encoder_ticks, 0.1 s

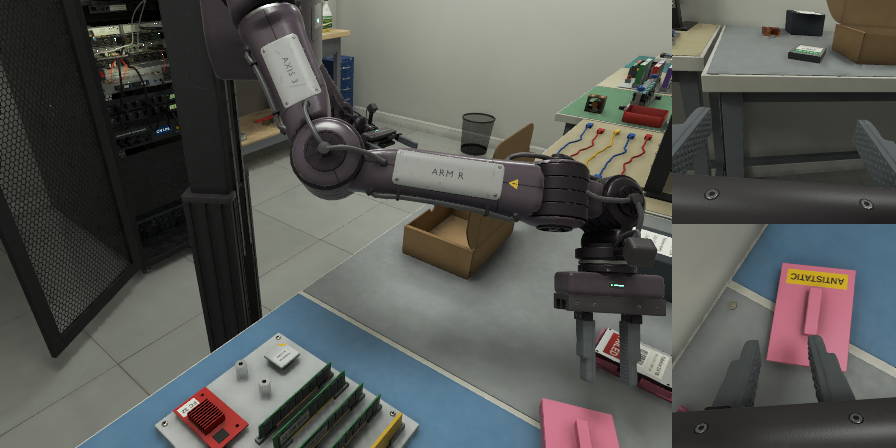R joints 26 36 -13 66 -21 -86 -71, 555 -534 87, 1 -59 -81, -100 0 -1, 36. L joints -31 56 -22 73 14 66 -140, 334 362 29, 70 -71 -7, -71 -70 -1, 110. Torso joints 859. Base. Camera 258 -950 520, -8 86 -50, 100 9 0
2347,2454,1896,2796,1808,1067,1243,36,1698,2681,1797,2876,2203,2799,458,110,859,0,0,2048

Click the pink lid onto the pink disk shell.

2360,2444,1935,2762,1834,1005,1274,36,1698,2681,1797,2876,2203,2799,458,110,859,0,0,2048
